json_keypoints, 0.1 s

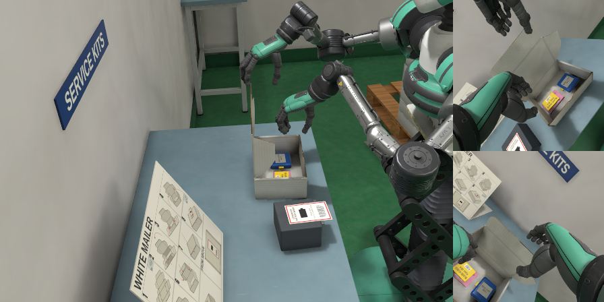R 539 -46 1171, 18 5 -98, 96 22 18, 70, tips 15 4 124, 21 89 126, 4 89 125, -12 90 122, -27 91 109. L 448 66 1070, 4 -2 -100, -92 38 -5, 35, tips 15 -22 124, 21 -72 125, 4 -72 126, -13 -72 122, -28 -75 109. Base. Camera 594 1316 1830, 4 -83 -55, -100 0 -7
{"right": {"points": [518.3, -52.7, 1289.3, 496.1, -56.4, 1163.1, 582.5, -36.3, 1179.5], "thumb": [14.9, 4.2, 124.1], "index": [21.1, 89.2, 125.6], "middle": [4.1, 89.5, 125.4], "ring": [-12.4, 89.5, 121.9], "little": [-26.9, 90.6, 108.7]}, "left": {"points": [443.3, 68.0, 1189.9, 423.2, 76.2, 1068.7, 473.6, 55.1, 1071.3], "thumb": [15.3, -22.2, 124.4], "index": [21.1, -71.9, 125.3], "middle": [4.2, -71.8, 125.7], "ring": [-12.9, -72.0, 122.0], "little": [-27.8, -74.8, 109.3]}, "base": [0.0, 0.0, 0.000]}

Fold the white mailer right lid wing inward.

{"right": {"points": [491.5, -113.2, 1286.8, 472.7, -118.7, 1160.1, 554.2, -84.1, 1178.8], "thumb": [14.8, 3.6, 124.1], "index": [21.1, 89.7, 125.5], "middle": [4.1, 89.6, 125.5], "ring": [-12.2, 88.9, 121.9], "little": [-27.1, 92.0, 108.2]}, "left": {"points": [461.5, 44.0, 1234.4, 444.1, 50.8, 1112.8, 495.9, 33.3, 1116.7], "thumb": [15.4, -21.9, 124.4], "index": [21.1, -72.3, 125.5], "little": [-27.7, -74.6, 109.3]}, "base": [0.1, -0.1, 0.000]}
